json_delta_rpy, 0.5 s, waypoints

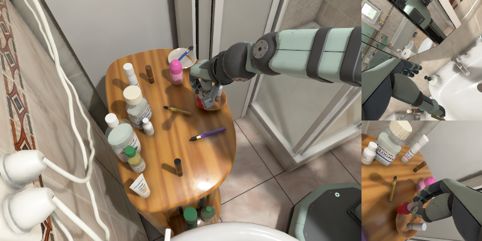R 372 -626 103, -1 0 -100, 9 -100 0, 7, tips 12 28 104, 20 47 105, 5 49 105, -8 36 47. L 562 -21 333, 0 0 -100, -100 0 0, 81, tips 13 10 103, 18 -89 104, 3 -89 105, -11 -90 102. Camera 615 -310 640, -24 -44 -86, -82 57 -6

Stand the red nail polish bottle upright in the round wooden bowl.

{"right": {"position": {"x": -28.3, "y": -14.5, "z": -15.3}, "rotation": {"roll": 0.1, "pitch": 0.1, "yaw": -4.0}, "grip": 0.00, "thumb": {"thumb_x": 0.6, "thumb_y": 9.9, "thumb_z": -2.9}, "index": {"index_x": -1.2, "index_y": -4.8, "index_z": -1.8}, "middle": {"middle_x": -0.2, "middle_y": -5.0, "middle_z": -2.1}, "ring": {"ring_x": 0.0, "ring_y": 0.0, "ring_z": -0.1}}, "left": {"rotation": {"roll": -0.1, "pitch": -0.1, "yaw": 0.0}}}
